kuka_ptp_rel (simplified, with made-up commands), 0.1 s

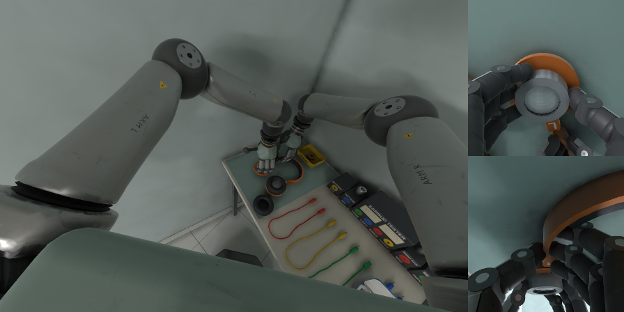R joints 95 6 -140 48 -47 62 -83, 614 -105 26, -34 30 -89, -66 -75 0, 0, tips 0 -8 143, 23 13 143, 0 8 146, -23 10 146. L joints 105 -7 -131 76 -52 25 13, 554 -35 38, -1 1 -100, 96 29 -1, 46, tips 0 29 144, 23 -21 145, 0 -34 147, -23 -29 146. Torso joints 707. Base. Camera 130 13 625, 60 12 -79, 19 -98 0

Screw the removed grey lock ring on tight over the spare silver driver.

R: PTP_REL {A1 -0.19, A2 -0.04, A3 -0.04, A4 -0.17, A5 0.10, A6 -0.02, A7 -0.02}
L: PTP_REL {A1 -0.49, A2 -0.40, A3 0.04, A4 -1.10, A5 -0.54, A6 0.62, A7 -12.69}
L: GRIP(31.6)
SET_torso({t1 1.6})
